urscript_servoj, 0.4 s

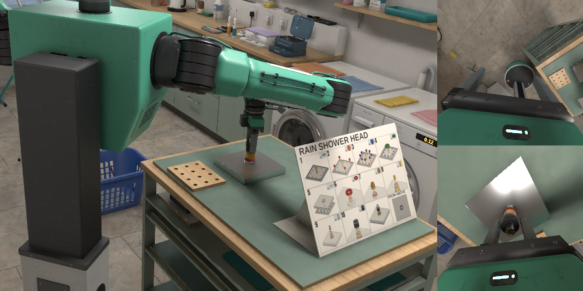R joints 67 53 -87 98 -106 77 111, 572 -310 101, -1 0 -100, -90 -43 1, 44. L joints 104 50 -92 95 -80 97 -134, 610 294 406, 0 0 -100, 0 -100 0, 110. Torso joints 852. Base. Camera -1070 -595 837, 89 22 -41, 27 -96 7
servoj([1.1669, 0.9217, -1.5160, 1.7064, -1.8529, 1.3442, 1.9368]) # right
rq_move(153) # right
servoj([1.8127, 0.8726, -1.6127, 1.6659, -1.4031, 1.6965, -2.3397]) # left
rq_move(0) # left
set_torso([0.852])
set_base([0.000, 0.000, 0.0000])

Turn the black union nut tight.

servoj([1.2168, 0.9291, -1.5874, 1.7090, -1.8263, 1.3034, 1.0509]) # right
servoj([1.8115, 0.8728, -1.6131, 1.6664, -1.4039, 1.6952, -2.3396]) # left
set_base([0.000, 0.000, 0.0001])
